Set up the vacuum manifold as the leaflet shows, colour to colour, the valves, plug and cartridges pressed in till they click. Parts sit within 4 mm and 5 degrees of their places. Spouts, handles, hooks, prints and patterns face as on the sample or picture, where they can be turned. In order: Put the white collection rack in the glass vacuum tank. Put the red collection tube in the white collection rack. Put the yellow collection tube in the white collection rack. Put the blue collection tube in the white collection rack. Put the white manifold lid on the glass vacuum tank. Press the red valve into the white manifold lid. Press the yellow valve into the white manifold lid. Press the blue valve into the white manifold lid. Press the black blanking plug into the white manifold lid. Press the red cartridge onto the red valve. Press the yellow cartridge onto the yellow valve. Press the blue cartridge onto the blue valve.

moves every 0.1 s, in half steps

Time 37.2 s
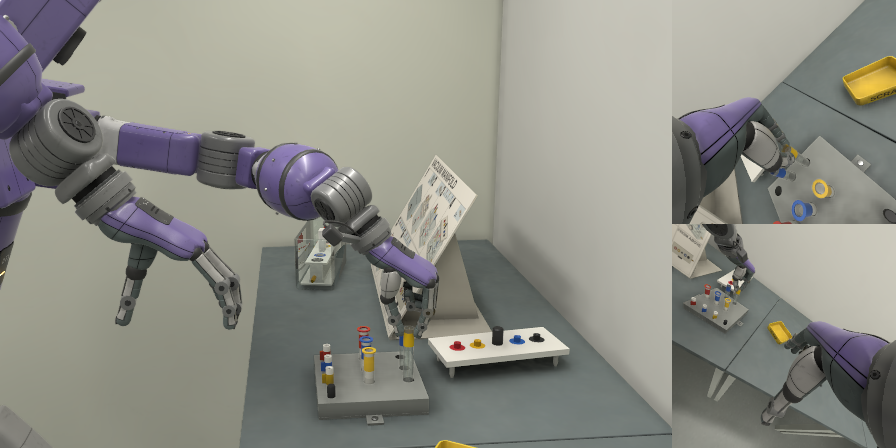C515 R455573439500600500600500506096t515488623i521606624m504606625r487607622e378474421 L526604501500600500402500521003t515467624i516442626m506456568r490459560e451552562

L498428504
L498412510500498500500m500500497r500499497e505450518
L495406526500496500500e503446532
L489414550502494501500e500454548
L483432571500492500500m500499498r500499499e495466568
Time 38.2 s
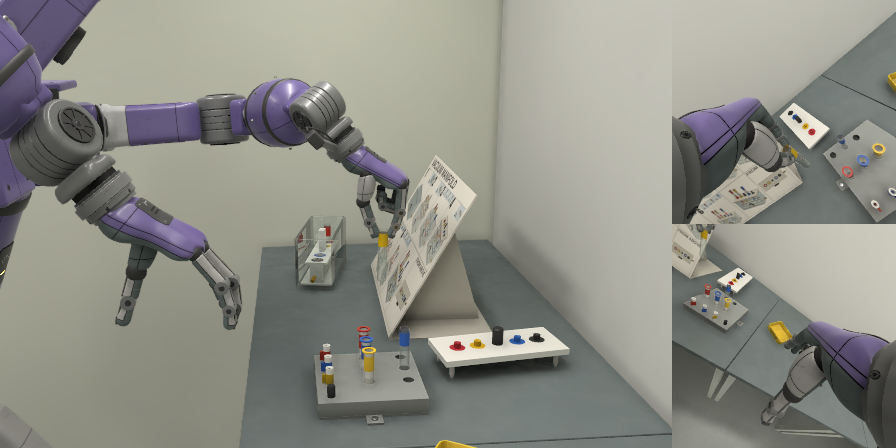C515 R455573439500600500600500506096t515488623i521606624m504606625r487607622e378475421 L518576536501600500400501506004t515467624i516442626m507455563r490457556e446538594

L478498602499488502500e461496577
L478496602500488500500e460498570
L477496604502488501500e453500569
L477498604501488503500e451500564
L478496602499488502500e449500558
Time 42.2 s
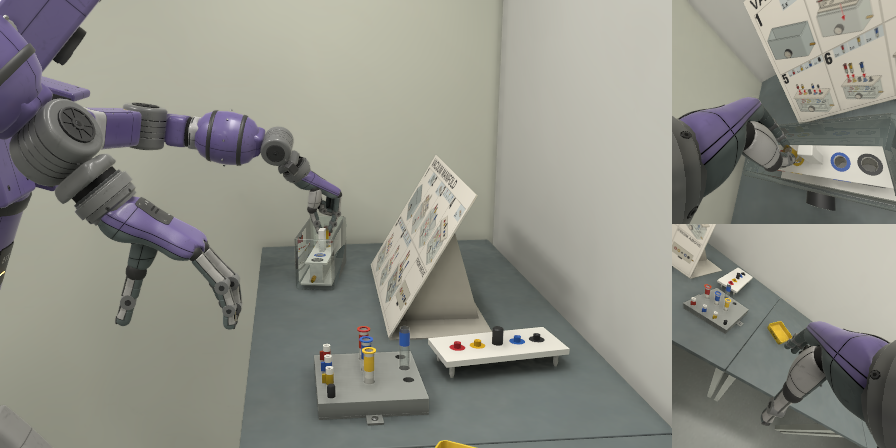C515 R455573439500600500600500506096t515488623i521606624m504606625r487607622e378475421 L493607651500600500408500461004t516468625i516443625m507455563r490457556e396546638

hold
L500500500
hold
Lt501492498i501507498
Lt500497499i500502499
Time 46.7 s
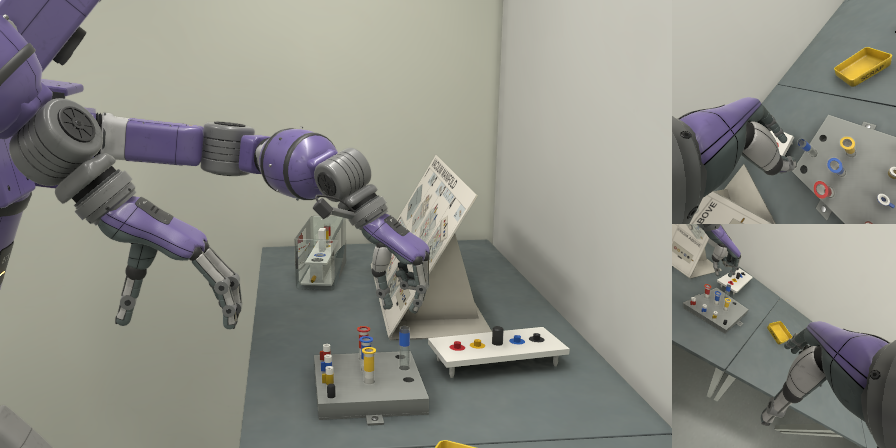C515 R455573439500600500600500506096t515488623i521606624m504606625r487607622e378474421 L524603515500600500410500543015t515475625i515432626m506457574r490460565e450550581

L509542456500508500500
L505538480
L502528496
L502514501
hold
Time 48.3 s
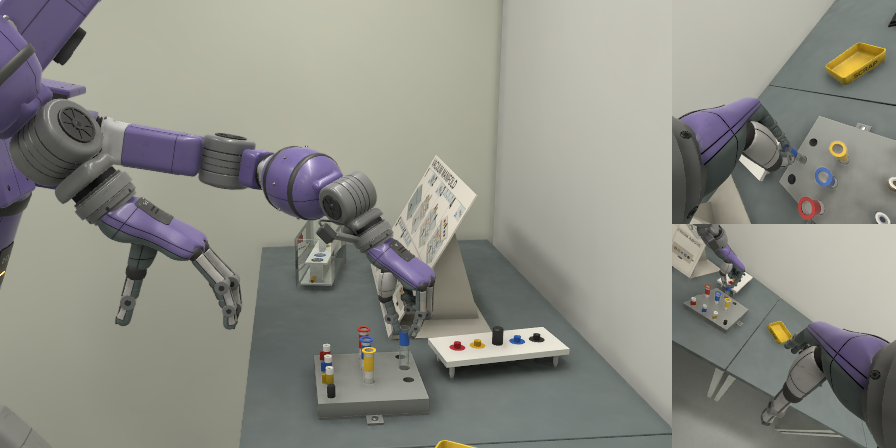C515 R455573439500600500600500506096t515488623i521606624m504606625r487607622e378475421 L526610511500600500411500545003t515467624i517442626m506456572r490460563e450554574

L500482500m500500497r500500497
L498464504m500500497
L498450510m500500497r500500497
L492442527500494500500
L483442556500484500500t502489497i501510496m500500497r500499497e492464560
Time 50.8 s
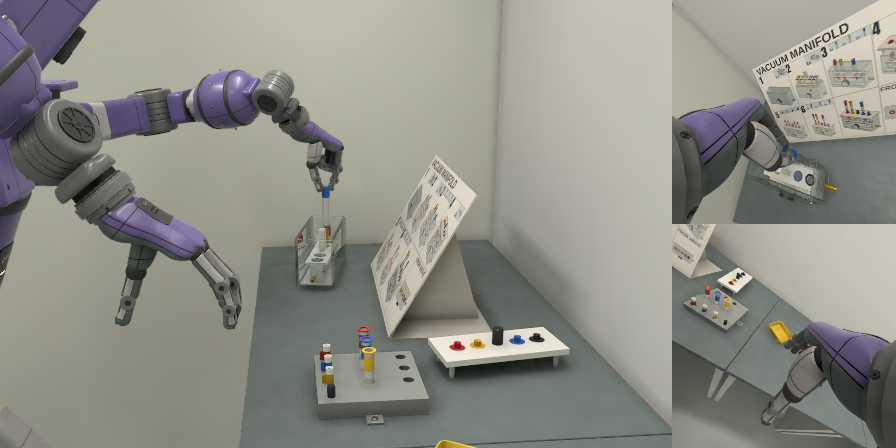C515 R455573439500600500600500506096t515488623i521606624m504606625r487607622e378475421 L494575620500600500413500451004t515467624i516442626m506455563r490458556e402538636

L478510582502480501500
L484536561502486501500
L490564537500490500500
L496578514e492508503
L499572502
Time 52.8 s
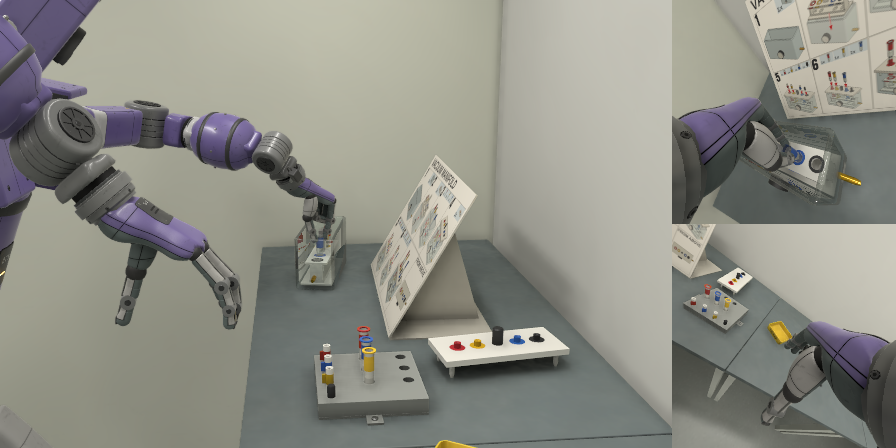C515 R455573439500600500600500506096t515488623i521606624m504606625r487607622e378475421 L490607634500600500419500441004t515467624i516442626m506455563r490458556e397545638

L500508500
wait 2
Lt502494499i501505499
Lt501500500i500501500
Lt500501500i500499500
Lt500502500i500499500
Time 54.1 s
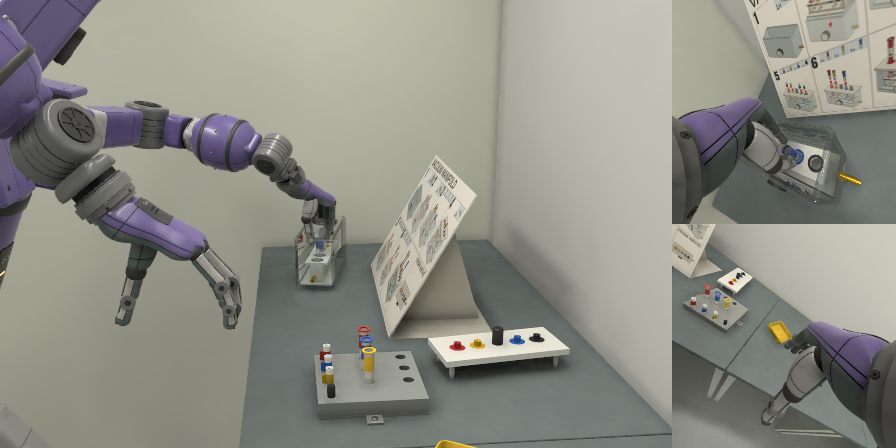C515 R455573439500600500600500506096t515488623i521606624m504606625r487607622e378475421 L490608634500600500419500441012t515473625i515434626m506458568r490459562e397545638

Lm500500504r500500504
Lm500500502
Lm500500502
L500498500m500500502
L500490500m500500502
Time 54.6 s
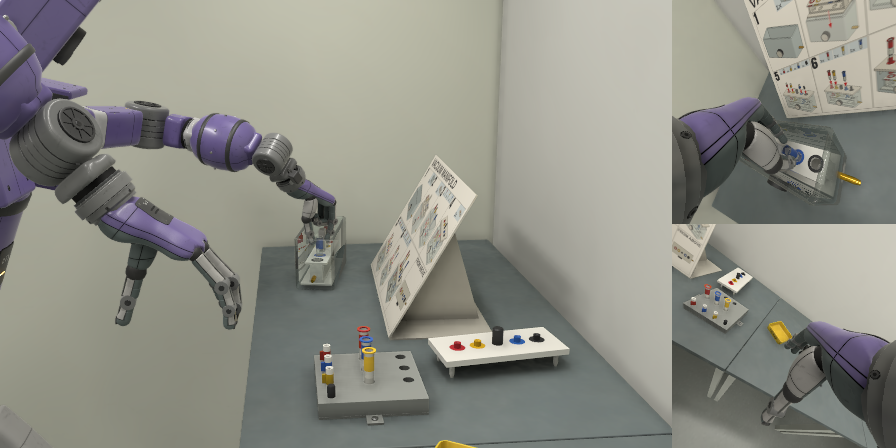C515 R455573439500600500600500506096t515488623i521606624m504606625r487607622e378475421 L490608634500600500419500441012t515473625i515433626m506458572r490459566e397545638

L500478500m500499502
L502458496500498500500
L506434487500496500500
L514428469500492500500
L526436444500486500500
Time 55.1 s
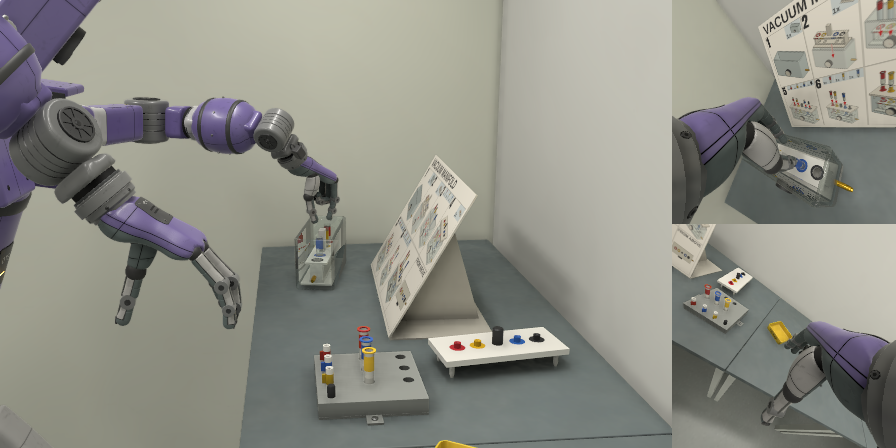C515 R455573439500600500600500506096t515488623i521606624m504606625r487607622e378475421 L492593630501600500422500437013t515473625i515433626m507457574r490459566e399542637

L535452423502480501500e569488474
L542464412502476501500e583488463
L542472407500474500500
L543474405499474502500
L542476407499476502500
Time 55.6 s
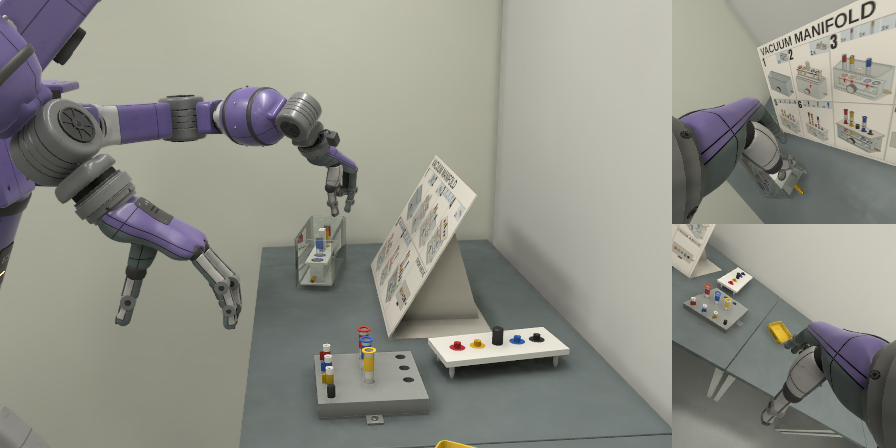C515 R455573439500600500600500506096t515488623i521606624m504606625r487607622e378475421 L503584605500600500438500421013t515473625i515433626m507457574r490459566e420540626

L542474407500476500500
L543474405500476500500e580484420
L543476405500476500500e575482411
L540480406500474500500e568486403
L540484406500474500500
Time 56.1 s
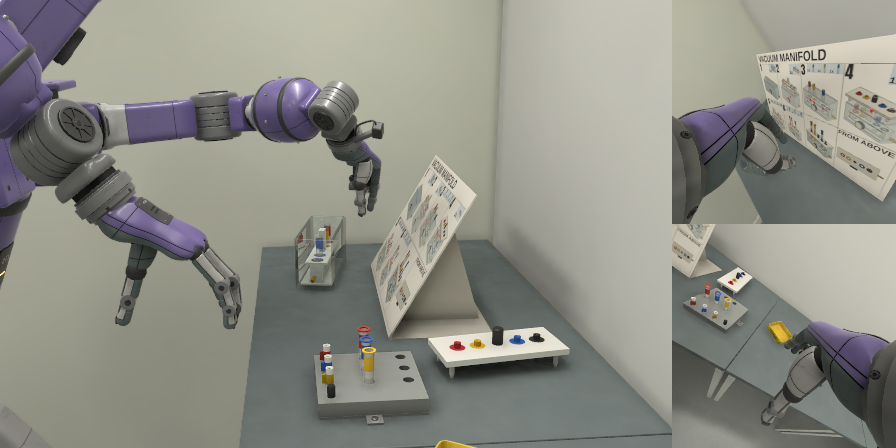C515 R455573439500600500600500506096t515488623i521606624m504606625r487607622e378475421 L514578579500600500459500409013t515473625i515433626m507457574r490459566e441537603

L540490411500476500500
L539500414501478498500
L530510433501484498500
L516520464500492500500
L507518485500496500500
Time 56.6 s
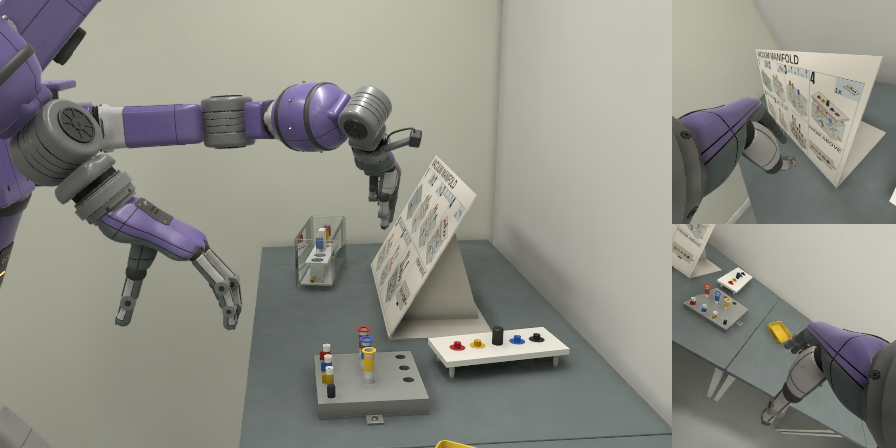C515 R455573439500600500600500506096t515488623i521606624m504606625r487607622e378475421 L522580562500600500474500404013t515473625i515433626m507457574r490459566e451537578

L502510496
hold
hold
hold
B504499497
B514496488
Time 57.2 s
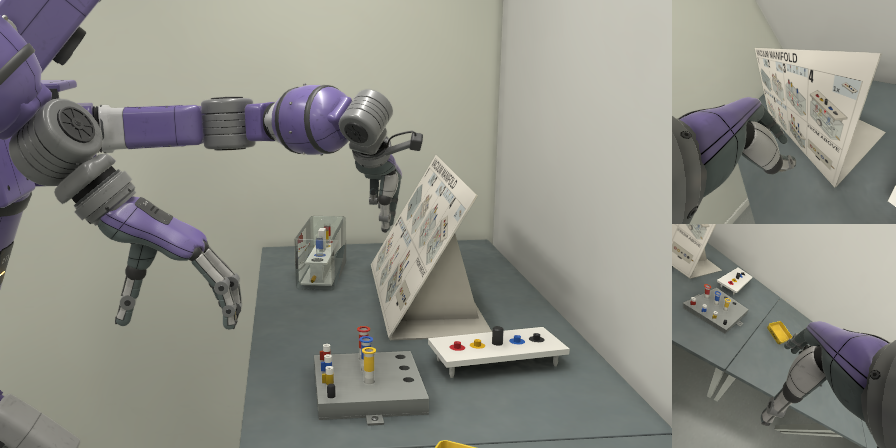C515 R455573438500600500600500506096t515488623i521606624m504606625r487607622e378475421 L522580562500600500474500404013t515473625i515433626m507457574r490459566e452538577

B529492476
B542488466
B550485460
B553484457
B550485459
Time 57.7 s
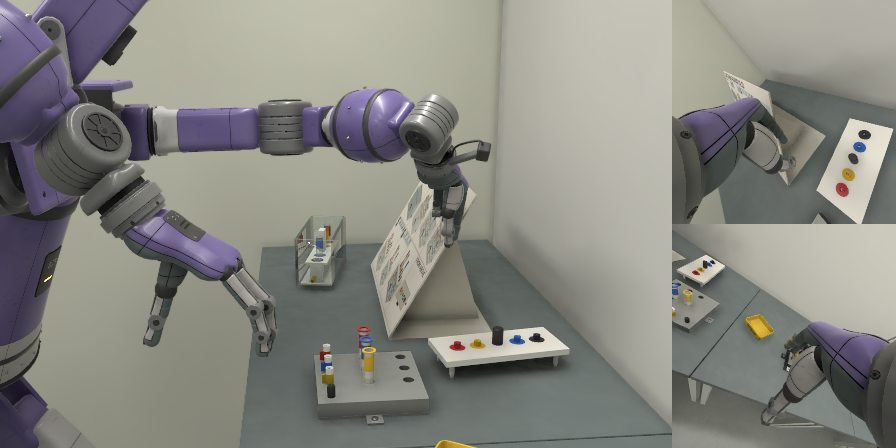C515 R468573421500600500600500493096t515488623i521606624m504606625r487607622e389475413 L550581535500600500462500408013t515473625i515433626m507457574r490459566e481538559

B544486463
B532490473
B517495485
hold
hold
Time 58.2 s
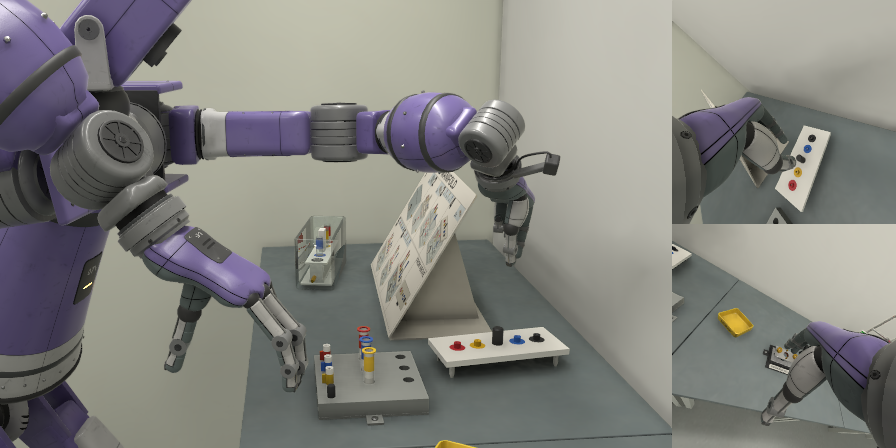C515 R474574408500600500599500484096t515488623i521606624m504606625r487607622e395475408 L567581514499600500454500411013t515473625i515433626m507457574r490459566e500538544

hold
hold
hold
hold
hold
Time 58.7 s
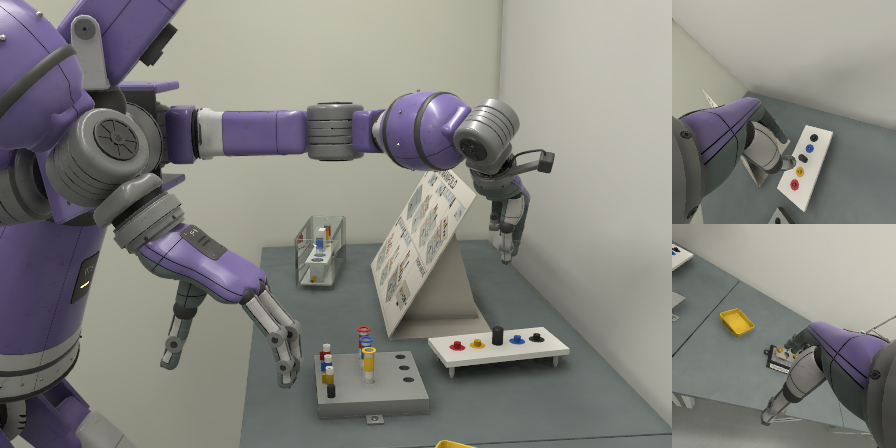C515 R474573408500600500599500484096t515488623i521606624m504606625r487607622e395475408 L566580515500600500454500411013t515473625i515433626m507457574r490459566e499538545

E502500
E515506
E536515
E549521
E544519
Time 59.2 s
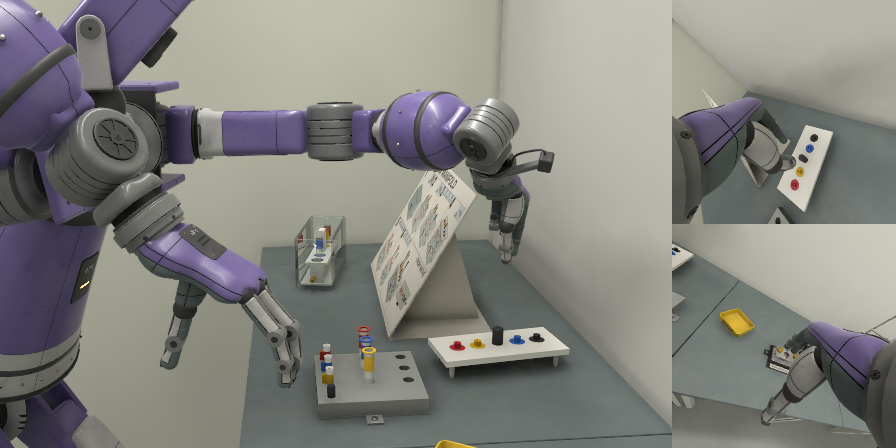C515 R474573408500600500599500484096t515488623i521606624m504606625r487607622e395475408 L566580515500600500454500411013t515473625i515433626m507457574r490459566e499538545

hold
hold
hold
hold
hold
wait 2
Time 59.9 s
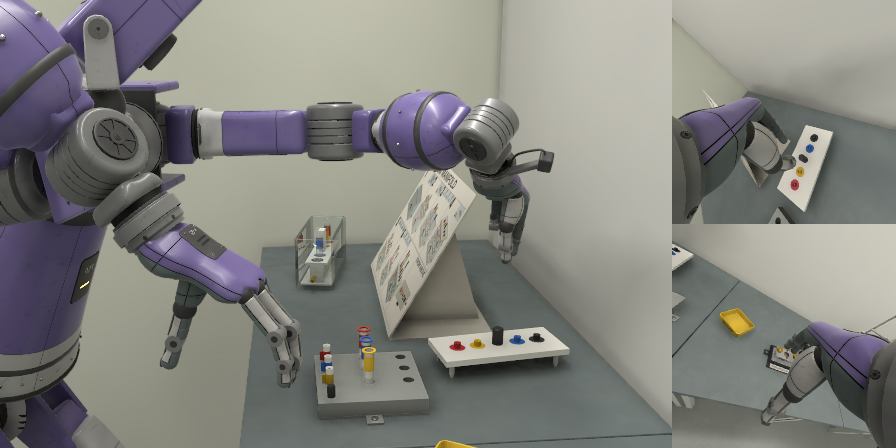C515 R474573408500600500599500484096t515488623i521606624m504606625r487607622e395475408 L565580515500600500454500411013t515473625i515433626m507457574r490459566e499538545

L500496504500498500500
L500496511500496500500t500501500i500499500
L499524522500492500500t500504500i500496500
L499560532500488500500
L500584539500486500500i500497499
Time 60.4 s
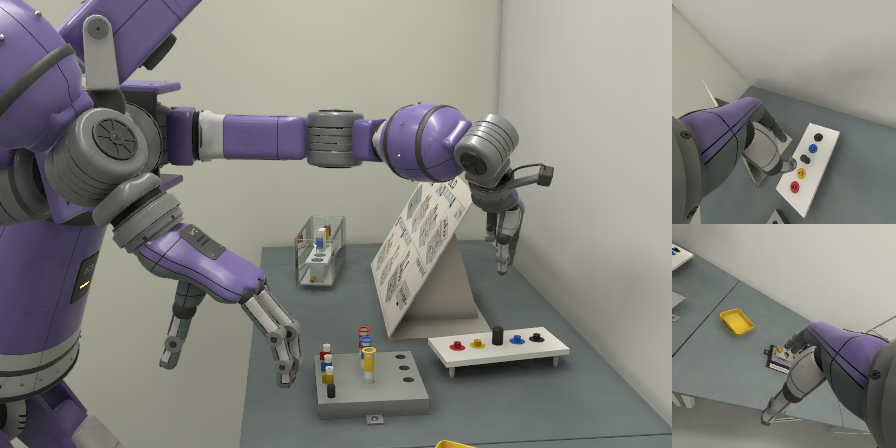C515 R474573408500600500599500484096t515488623i521606624m504606625r487607622e395475408 L565588520500600500460500408018t515476625i515430626m506456574r490459566e499541547

L500592539500486500500
L498596534500488500500
L499588526500492500500e496536505
L501566513500496500500e496526498
L500540504
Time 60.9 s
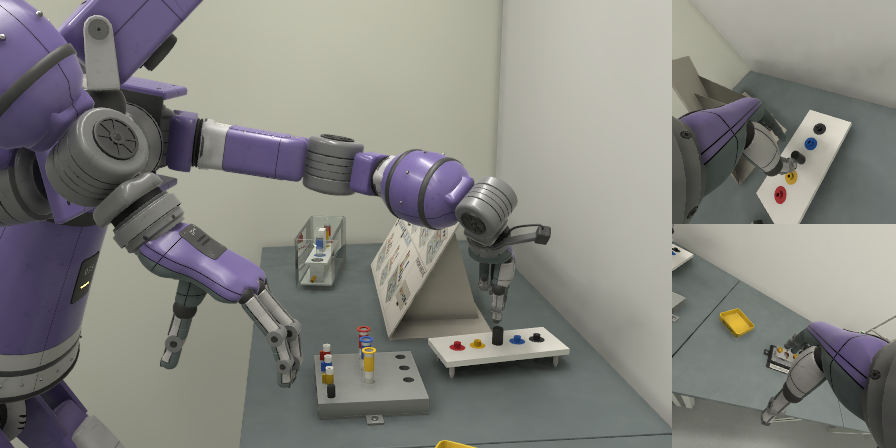C515 R474573408500600500599500484096t515488623i521606624m504606625r487607622e395475408 L565610527500600500468500405019t515476625i515429625m506456574r490459566e498552550

L498518499
hold
hold
L500508500
L500516500
L500524500
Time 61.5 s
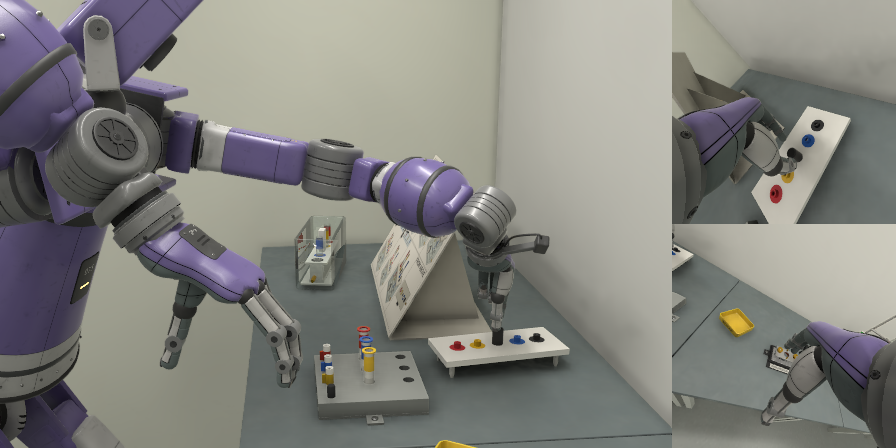C515 R474573408500600500599500484096t515488623i521606624m504606625r487607622e395474408 L565613527500600500467500405019t515476625i515429625m506456574r490459566e498555549

L500528500
L501526498
L501520498501498498500
L500512500
L500504500500500500500
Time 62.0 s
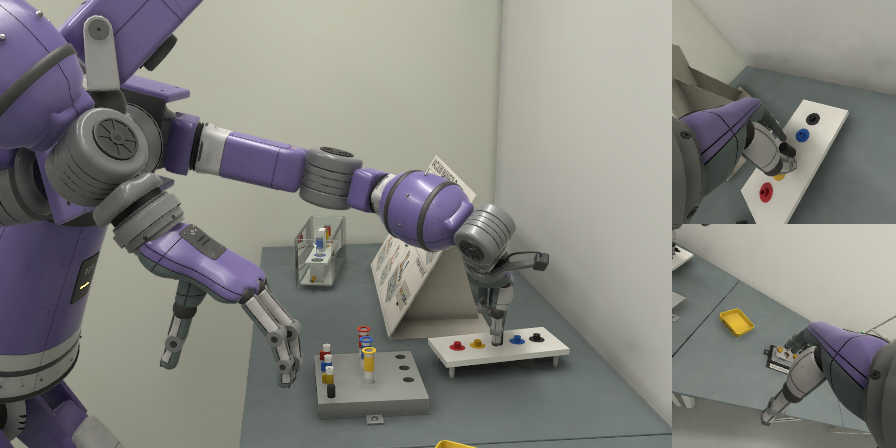C515 R474573408500600500599500484096t515488623i521606624m504606625r487607622e395474408 L565619527500600500468500405019t515476625i515429625m506456574r490459566e497558547

hold
Lt500492500i500504501
Lt500487500i500510501
Li500511500
Lt500494499i500507499
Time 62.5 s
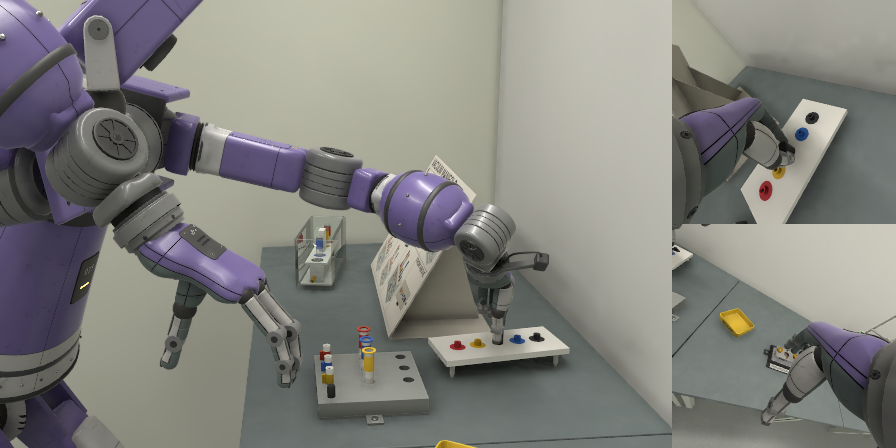C515 R474573408500600500599500484096t515488623i521606624m504606625r487607622e395474408 L565619527500600500468500405005t515467625i515437626m506456574r490459566e497558547

Li500504499
Lt501492497i502510497m500500499r500500499
Lt502485495i503516495m500500497r500500497
Lt502481493i503519493
L500492500t502482494m500500497r500500497
L500482500m500500497r500500497
L494462499500504500500m500500497
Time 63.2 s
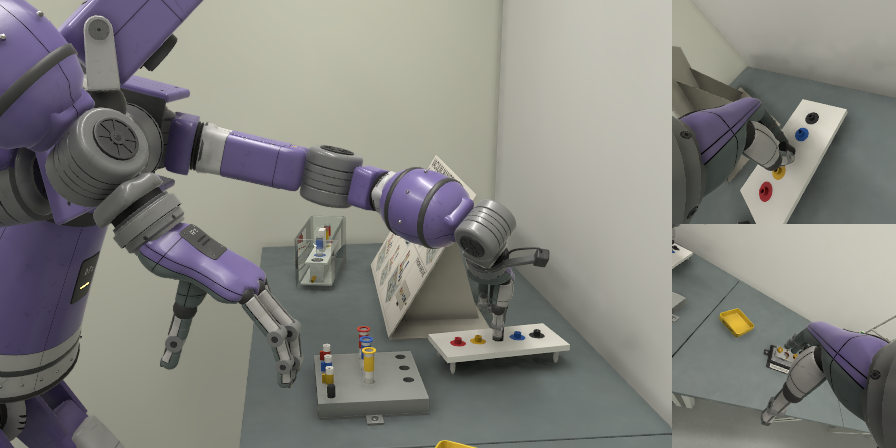C515 R474573408500600500599500484096t515488623i521606624m504606625r487607622e395474408 L565616527500600500468500405004t515466624i515439625m507456570r490459561e497557548

L479442497500512500500m500500497r500500497
L464430497500522500500e500468568
L449428497500528500500i503517494m500500497r500499497e494468576
L441434495500532500500e492470571
L440438493499534502500m500500497r500499498e489470563
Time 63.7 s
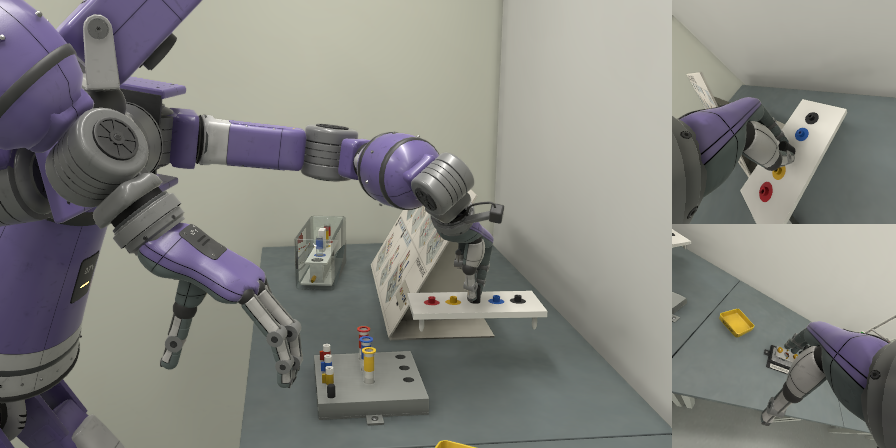C515 R474573408500600500599500485096t515488623i521606624m504606625r487607622e395475408 L555600526501600500449501414004t515466624i515439626m507456566r490459557e497550565

L440442493501534503500e488458556
L440446493501534503500e488442552
L442452494499534502500m500499498r500499499e487444544
L441454495499534502500e483446543
L441460495499534502500e482452536
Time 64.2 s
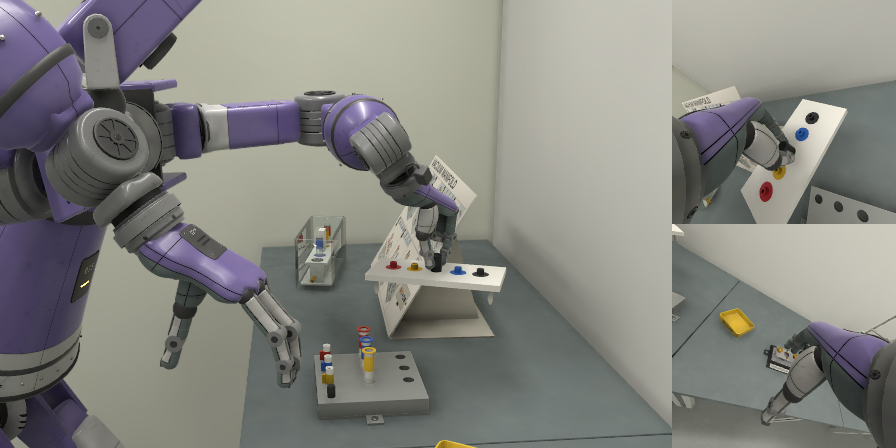C515 R474573408500600500599500484096t515488623i521606624m504606625r487607622e395475407 L537585524501600500422501437004t515466624i516439626m507455563r490457556e493536579

Re500498504 L443468494501532503500e483470534
L454480495499526502500e485486528
L470498498499516502500
L486506498499508502500
hold
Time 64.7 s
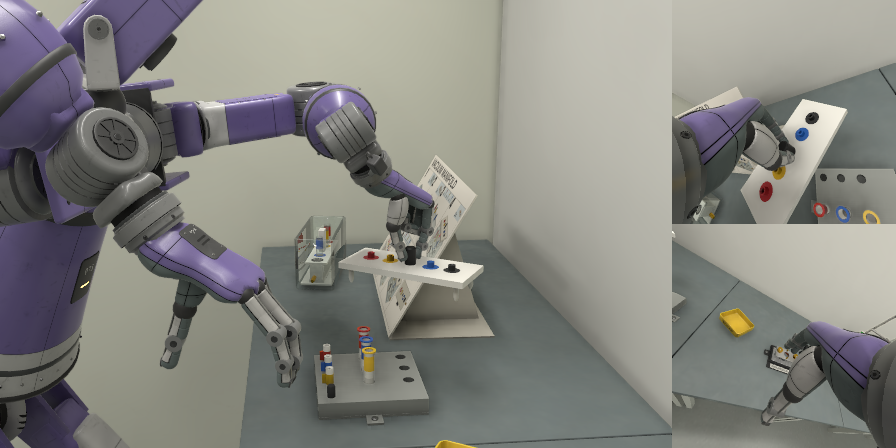C515 R474573409500600500599500484096t515488623i521606624m504606625r487607622e395475408 L528583523500600500413500451004t515466624i516439626m507455563r490457556e490533585

hold
L500500500
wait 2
B499500501
B492504506
B481510514
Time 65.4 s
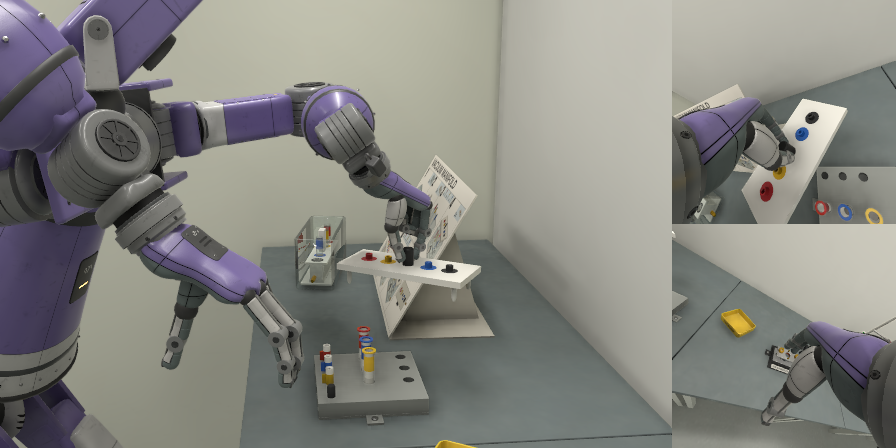C515 R474574410500600500599500486096t515488623i521606624m504606625r487607622e394475409 L526583526499600500413500450004t515466624i516439626m507455563r490457556e488533586

B468516524
B457520532
B450523538
B448524539
B450524538
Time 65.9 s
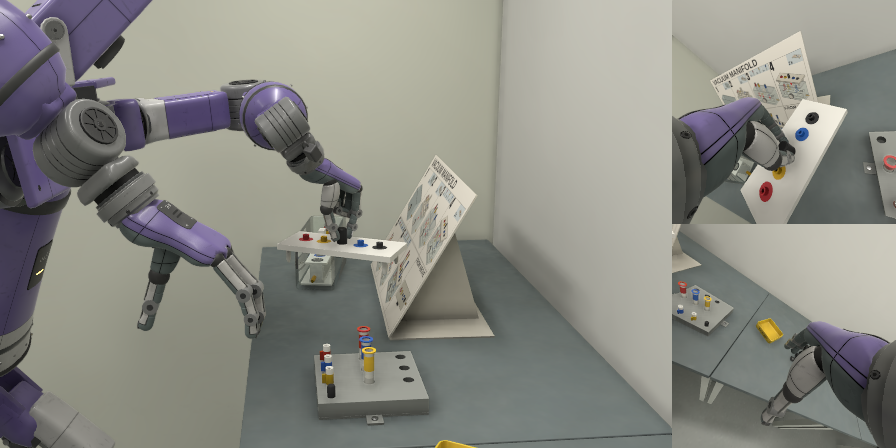C515 R461573436500600500600500499096t515488623i521606624m504606625r487607622e384474423 L498583558500600500420500439004t515466624i516439626m507455563r490457556e455533611

B456521534
B466516526
B477511517
L503500495 B491504507
hold
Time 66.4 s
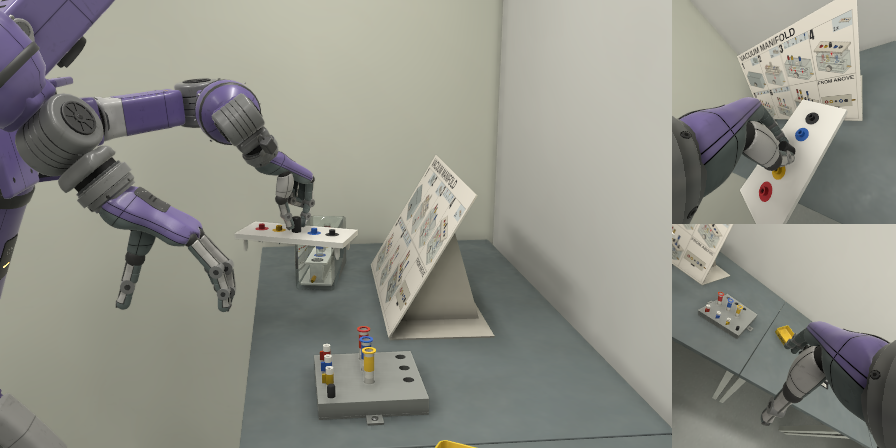C515 R452573450500600500600500506096t515488623i521606624m504606625r487607622e376475432 L481583573500600500425500434004t515466624i516439626m507455563r490457556e431533625

hold
hold
hold
hold
hold
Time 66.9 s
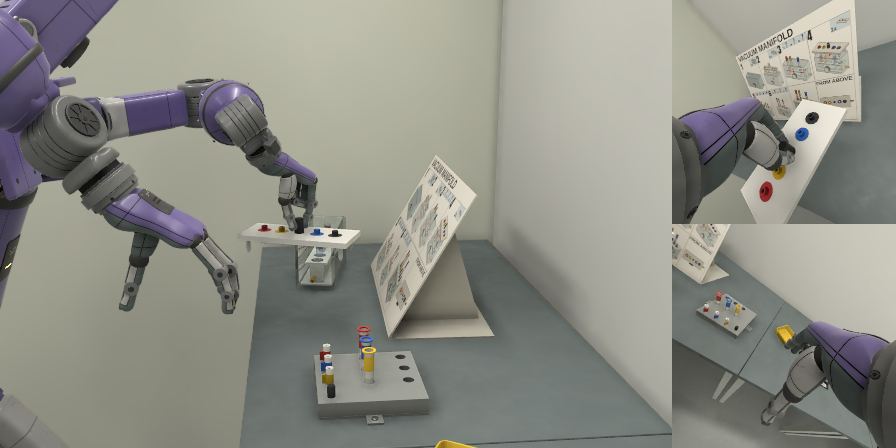C515 R453573449500600500600500506096t515488623i521606624m504606625r487607622e376475432 L482583573500600500425500434004t515466624i516439626m507455563r490457556e431533625

hold
L502498514500508500500
L502498531500518500500
L504496548500526500500
L508496560500534500500
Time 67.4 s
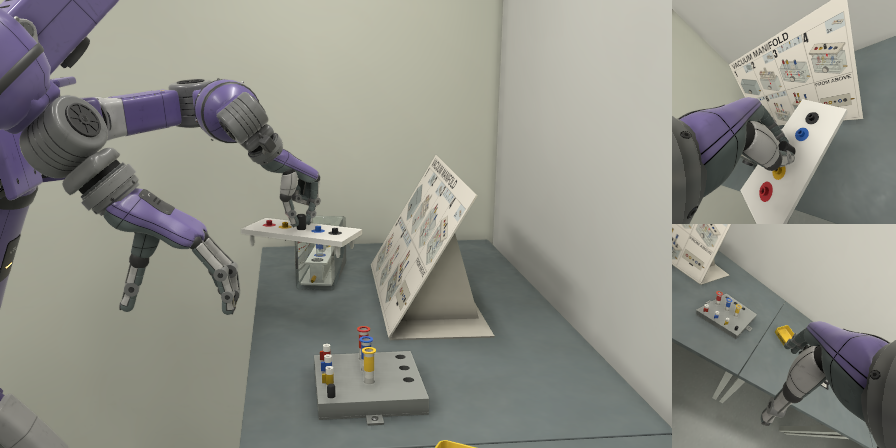C515 R453573449500600500600500506096t515488623i521606624m504606625r487607622e376475432 L483583581499600500416499446004t515466624i516439626m507455563r490457556e425533631

L509496566500538500500
L506498566498536499500
L507496568500536497500
L509496566501538498500
L509496566500538500500e439500529
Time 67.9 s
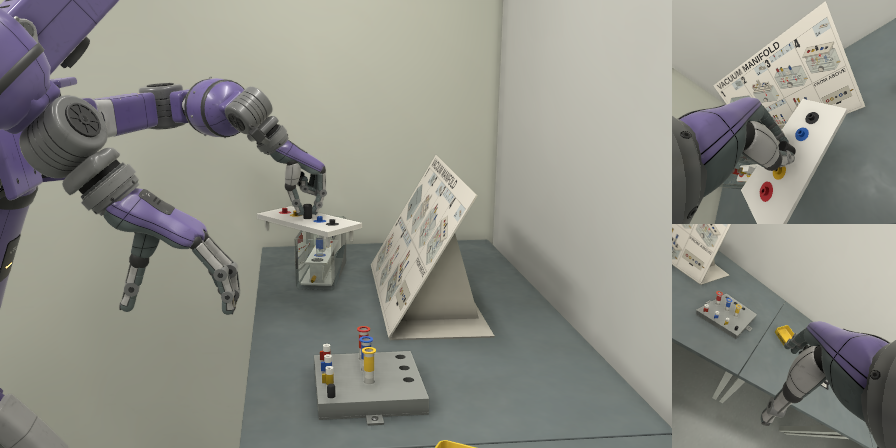C515 R453573449500600500600500506096t515488623i521606624m504606625r487607622e376475432 L485582599500600500402500479004t515466624i516439626m507455563r490457556e406536644

L507498565500538500500e446498523
L507496565501538498500
L507498568501538498500
L507498568500538500500
L507500565500538500500
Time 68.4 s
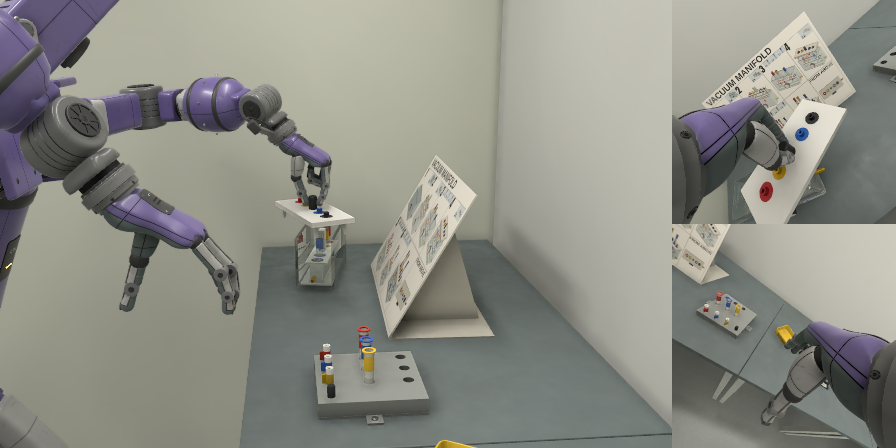C515 R453573449500600500600500506096t515488623i521606624m504606625r487607622e376475432 L487582617500600500401500515004t515466624i516439626m507455563r490457556e394536649

L509500566501538498500
L509502566501538498500
L507504568502538501500
L507506565502538501500
L508512563501538498500
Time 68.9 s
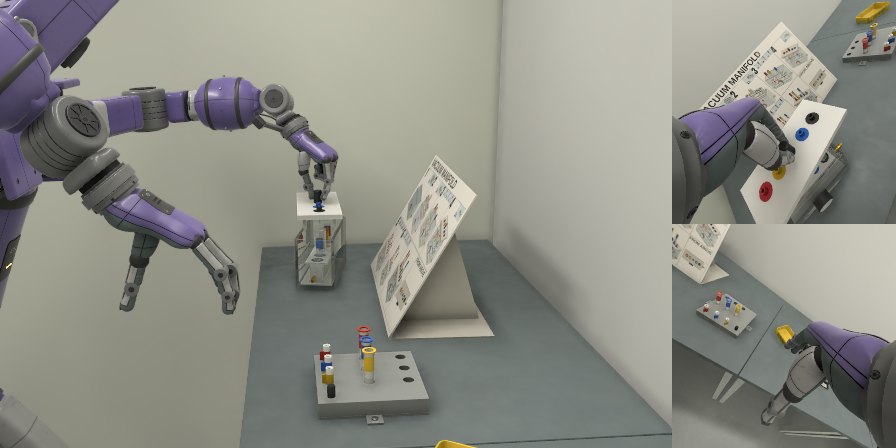C515 R453573449500600500600500506096t515488623i521606624m504606625r487607622e376475432 L489583635500600500413500549004t515466624i516439626m507455563r490457556e395538648

L508518560501536498500
L504524542502526501500
L502524521502514501500
L501514508
hold
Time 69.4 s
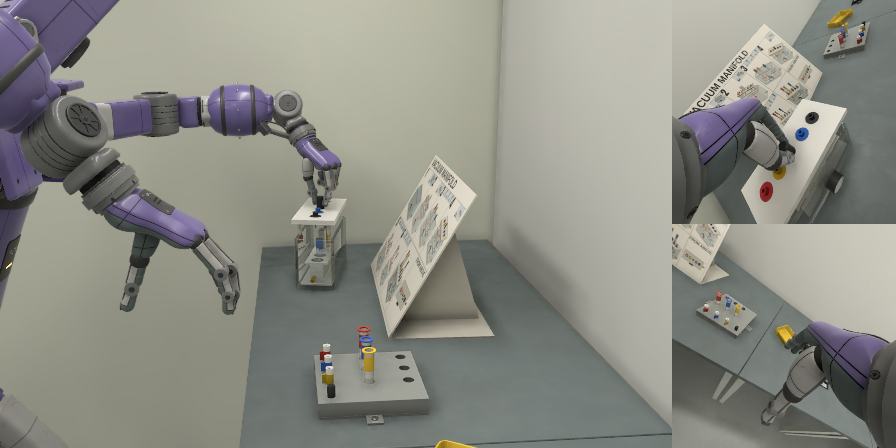C515 R453573449500600500600500506096t515488623i521606624m504606625r487607622e376475432 L490589643500600500422500562004t515466624i516439626m507455563r490457556e402540646

hold
hold
hold
L501504498e500494500
L501512498
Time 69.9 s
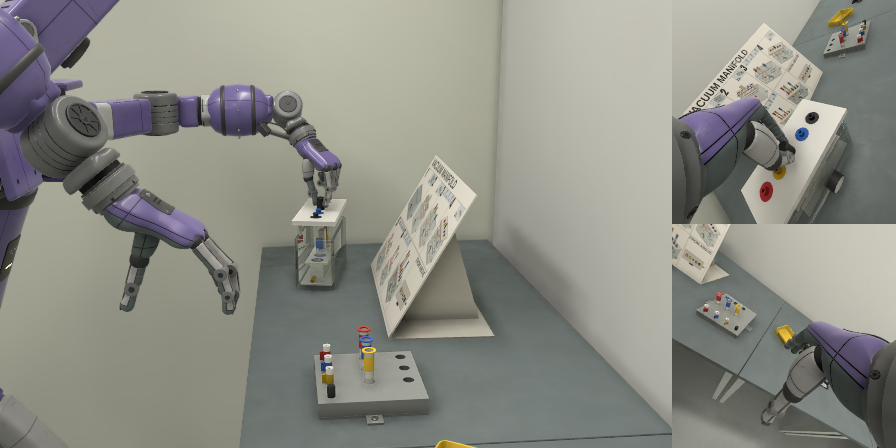C515 R453573449500600500600500506096t515488623i521606624m504606625r487607622e376475432 L490590643500600500422500562004t515466624i516439626m507455563r490457556e402540646

L501516498500502500500
L498520499
L500522500
L500522500
L500518500
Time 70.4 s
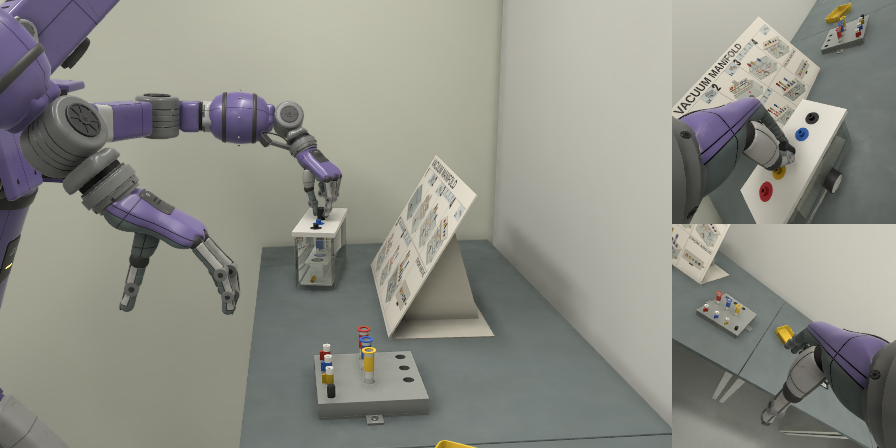C515 R453573449500600500600500506096t515488623i521606624m504606625r487607622e376474432 L490595643500600500422500563004t515466624i516439626m507455563r490457556e402541646

L500512500
L500506500
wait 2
L500500500t501491497i501509497
Lt500499500i500501500
Lt500501500i500499500
Lt500502500i500498500
Lt500502500i500498500
Lt500502500i500498500
Lt500506500i500495500m500501504r500501504
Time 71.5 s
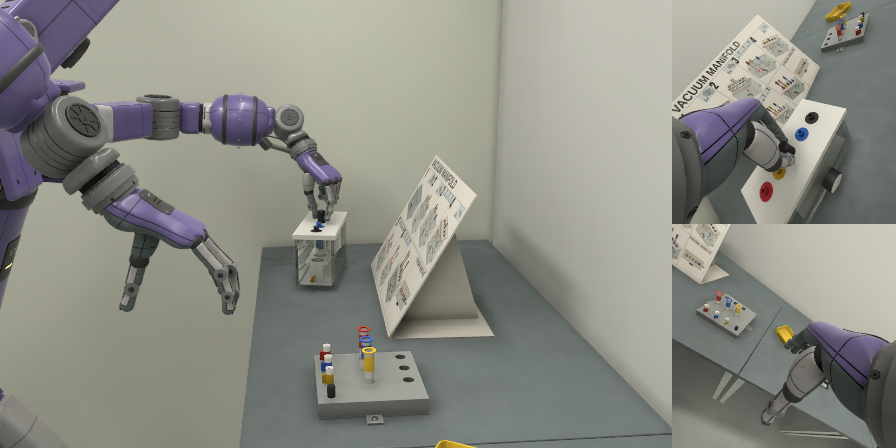C515 R453573449500600500600500506096t515488623i521606624m504606625r487607622e376474432 L490597643500600500422500563009t515469625i515435626m507455563r490457556e402542646

Li500496500r500502506
Lm500502508r500502508
Lm499501507
Lm499500506r500500504
Lr500500502
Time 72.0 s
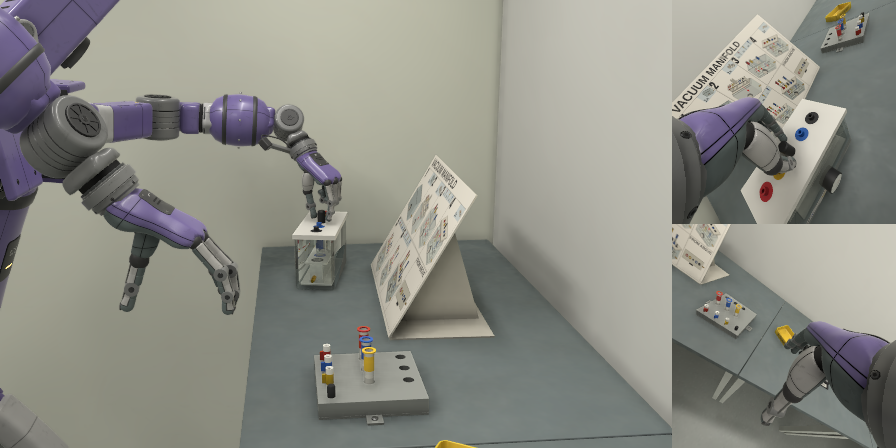C515 R453573449500600500600500506096t515488623i521606624m504606625r487607622e376474432 L490597643500600500422500563015t515474625i515431626m506457572r490460564e402542646

Lm500499502
L500498500
L500492500
L500484500m500500501
L500474500r500500501
